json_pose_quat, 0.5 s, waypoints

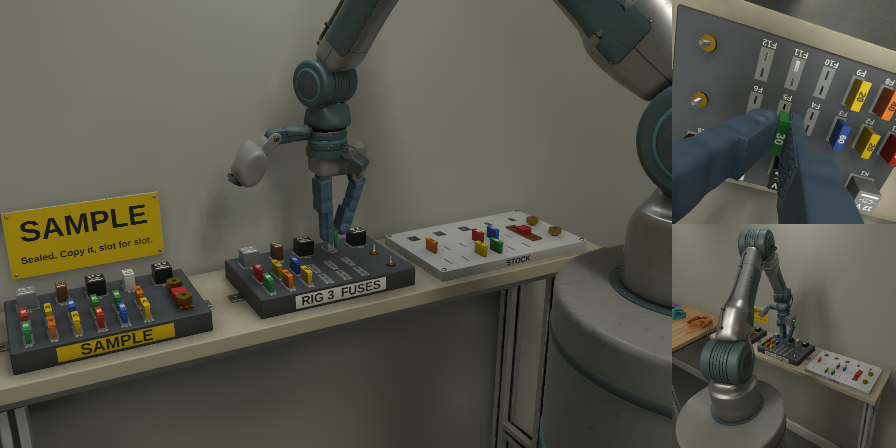R 590 91 75, -1 -1 -100, 19 98 -1, 7. Base. Camera -322 745 489, 76 -56 -34, -59 -80 -2
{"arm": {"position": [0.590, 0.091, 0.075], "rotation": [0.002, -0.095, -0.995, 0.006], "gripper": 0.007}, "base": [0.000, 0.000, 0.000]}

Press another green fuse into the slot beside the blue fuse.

{"arm": {"position": [0.601, 0.128, 0.046], "rotation": [0.001, -0.094, -0.996, 0.002], "gripper": 0.000}}
